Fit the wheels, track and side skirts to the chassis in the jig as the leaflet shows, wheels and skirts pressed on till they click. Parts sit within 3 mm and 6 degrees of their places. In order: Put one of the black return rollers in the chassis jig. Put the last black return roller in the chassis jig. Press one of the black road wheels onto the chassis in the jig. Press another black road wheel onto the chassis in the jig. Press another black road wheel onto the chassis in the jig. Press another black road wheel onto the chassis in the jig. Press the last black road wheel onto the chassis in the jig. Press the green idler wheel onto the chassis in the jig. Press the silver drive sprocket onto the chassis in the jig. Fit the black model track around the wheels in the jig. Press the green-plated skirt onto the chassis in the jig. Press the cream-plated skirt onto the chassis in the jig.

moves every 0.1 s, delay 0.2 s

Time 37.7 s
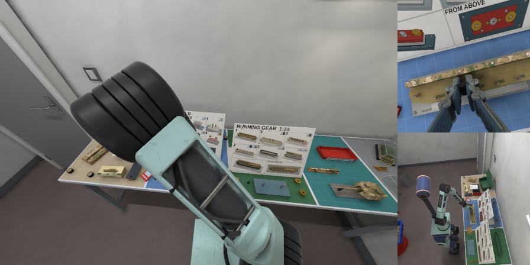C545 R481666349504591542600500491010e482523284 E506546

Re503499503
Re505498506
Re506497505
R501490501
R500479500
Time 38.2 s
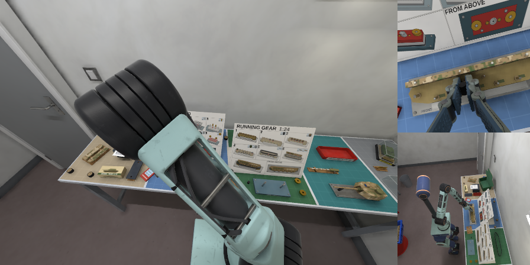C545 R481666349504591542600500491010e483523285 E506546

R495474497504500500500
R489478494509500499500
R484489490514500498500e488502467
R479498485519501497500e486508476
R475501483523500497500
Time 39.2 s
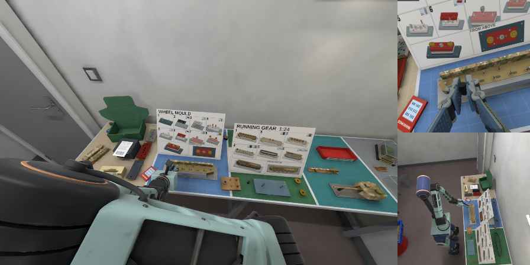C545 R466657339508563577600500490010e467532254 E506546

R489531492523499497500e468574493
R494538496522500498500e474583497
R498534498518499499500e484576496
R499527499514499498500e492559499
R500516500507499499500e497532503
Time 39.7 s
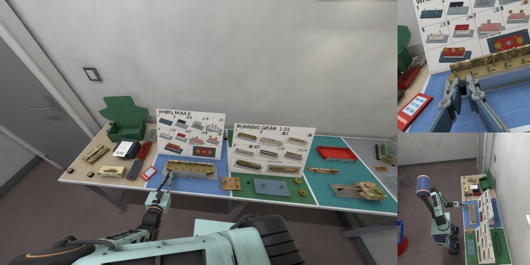C545 R459670334510524597599500490010e450569243 E506546

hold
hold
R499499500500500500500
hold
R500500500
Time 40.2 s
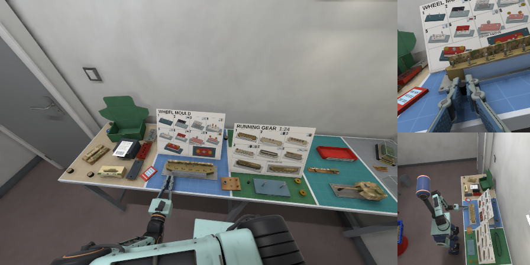C545 R459678333509511599600500491010e448586244 E506546

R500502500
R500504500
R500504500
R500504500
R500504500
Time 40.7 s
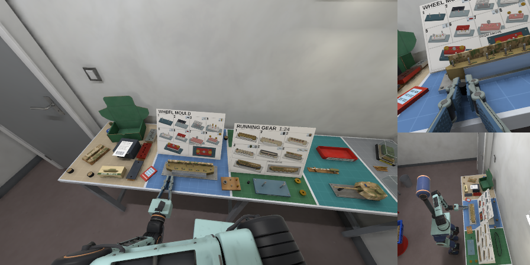C545 R459679333509510599600500491010e448587244 E506546

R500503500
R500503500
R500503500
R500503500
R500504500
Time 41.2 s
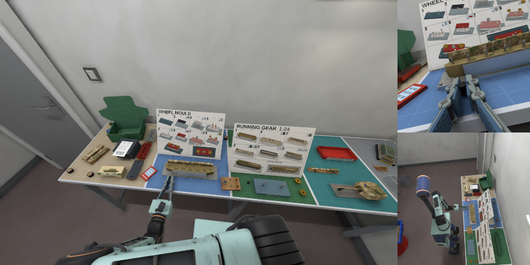C545 R459681333509510599600500491010e448589244 E506546

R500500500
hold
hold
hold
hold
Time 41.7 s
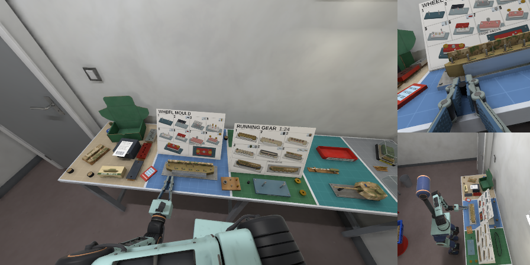C545 R459681333509510599600500491010e448589244 E506546

hold
R500500500500500500510
R500500500500500500506
hold
hold
hold
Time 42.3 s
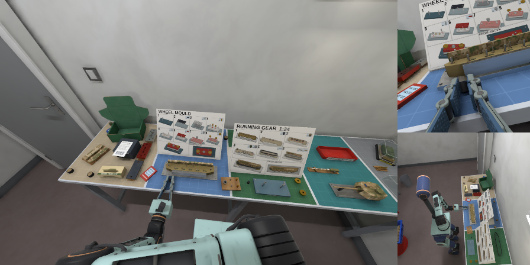C545 R459681333509510599600500491016e448589244 E506546

hold
R500500500500500500512
R500499500
hold
hold
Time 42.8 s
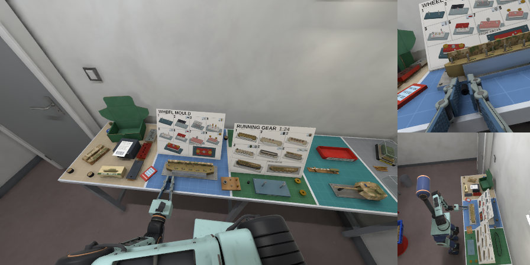C545 R459681333509510599600500491021e448589244 E506546

hold
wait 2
R500488500
R500479499498500500500
R499483499490500501500
R500491499482501502500
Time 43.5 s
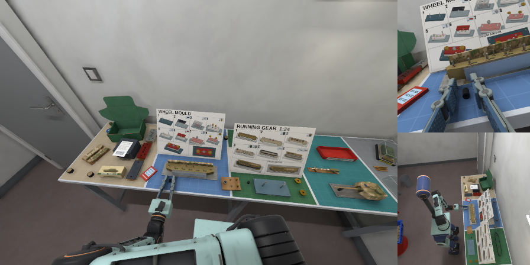C545 R459677333509511599600500491028e448587244 E506546

R500495499477501502500
R500496498476500502500
R500497498475500502500
R500497497475501502500e526445530
R500496497475501503500
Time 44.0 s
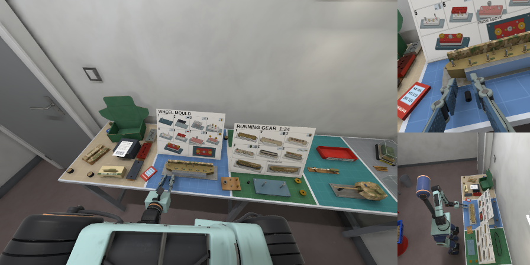C545 R458672332508546588600500491028e453558253 E506546

R500496497475501503500
R500496497475501502500
R500496497475500502500
R499496498479500502500
R499497499484500502500
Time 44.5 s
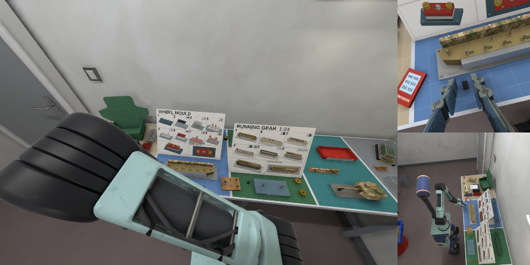C545 R459670331506582558600499491028e469531270 E506546

R498499499491500501500
hold
hold
hold
R501503501496500501496
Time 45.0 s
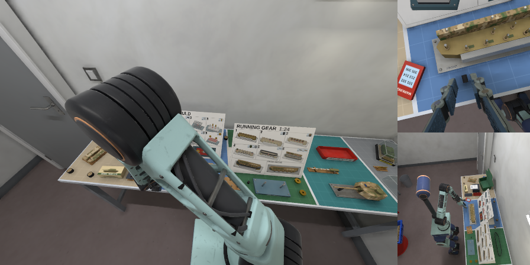C545 R458669330504591541600500491028e481524283 E506546

R501505503491500501500
R501505506488500501500
R501506506486500501500
R501507506485500502500
R501507506485500502500
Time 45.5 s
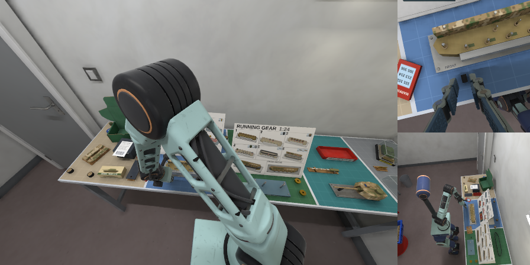C545 R458671332503596528600499491024e487524293 E506546

R500506506485500502500e533516541
R500505505485500502500
R500505504487500502500
R500505503489500502500
R500506502
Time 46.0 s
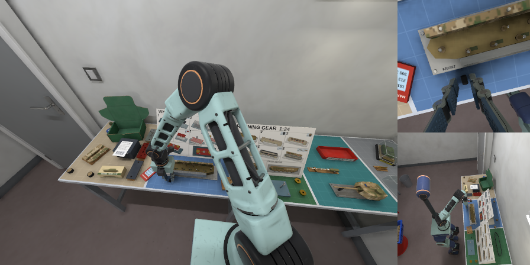C545 R459674335501600501600499491024e505531317 E506546

R501508502498500501500
R500509501
R500508501500500500500
R500505500
hold
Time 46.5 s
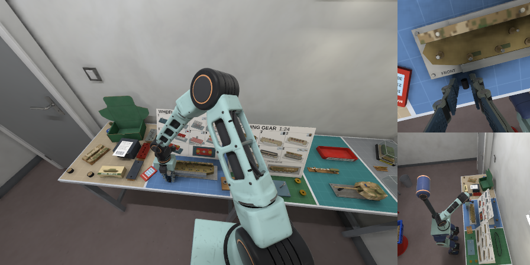C545 R459678336499600493600500491024e510538325 E506546

R501502500500500500490
R501502500500500500490
R501502500500500500490
R500501499500500500485
hold
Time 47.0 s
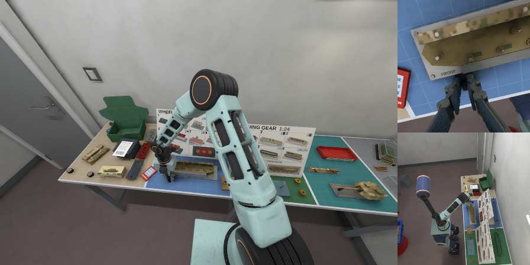C545 R459678336499600493600500491013e510539325 E506546

hold
R500501500
hold
hold
hold
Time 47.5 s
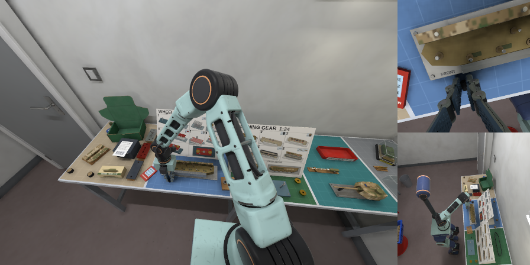C545 R459678336499600493600500491011e510539325 E506546

R500499499
R500496498
R500492498503500499500
R500490499506500499500
R500490499511500498500
R500492498516500498500
R500494497521500497500
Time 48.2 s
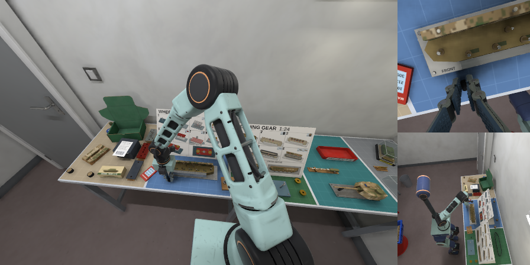C545 R459675335500600500600500491011e509535322 E506546

R500496497523500497500e449485441
R500497497522500497500e452494443
R500498497522500498500e454503445
R500499497523500497500
R500500497526500497500
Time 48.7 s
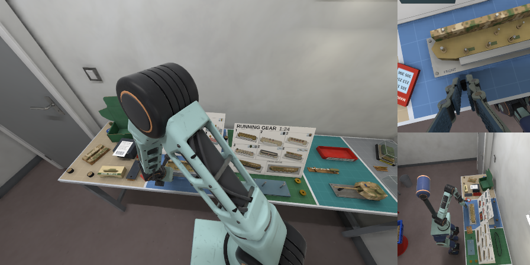C545 R459673333504592540600500491011e482527290 E506546

R499500497528500497500
R498501497529499497500
R498502496530499497500
R499504496530499498500
R500505497528499498500
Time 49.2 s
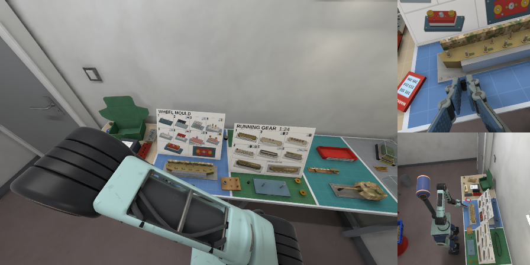C545 R459673331507565576600499491011e464539272 E506546

R500506497525500498500
R500507497523500498500
R501508498520500498500
R501508498515499498500
R500506499510499499500
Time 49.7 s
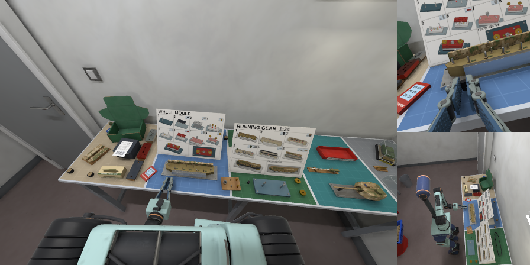C545 R458676330509522597600500491011e449572254 E506546

R500504499506500499500
hold
R500501500500500500500
hold
hold
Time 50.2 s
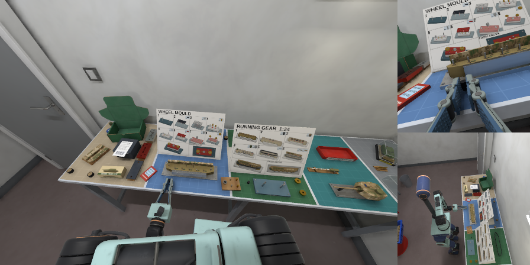C545 R458679329509508599600500491011e447587249 E506546

R501501500
R501502500
R500503500
R500503500
R500502500
R500502500
R500502500
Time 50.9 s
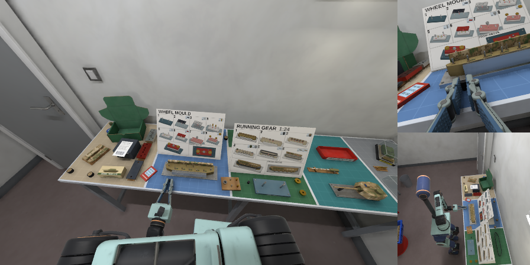C545 R459680329509508599600500491011e447588249 E506546

R500503500
hold
R500500500
hold
hold
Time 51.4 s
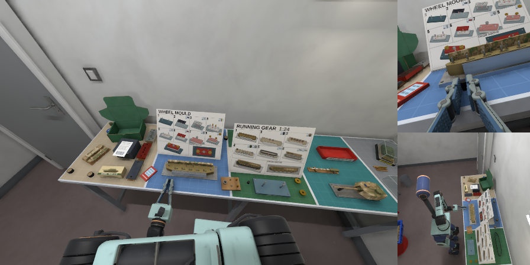C545 R458680329509507599600500491011e447589250 E506546

hold
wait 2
R499500500500500500517
hold
R500500500
hold
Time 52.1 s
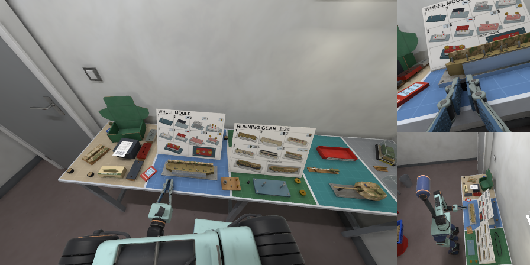C545 R458680329509508599600500491015e447589250 E506546

hold
hold
R500489501
R500479501498500500500
R500483501490500501500
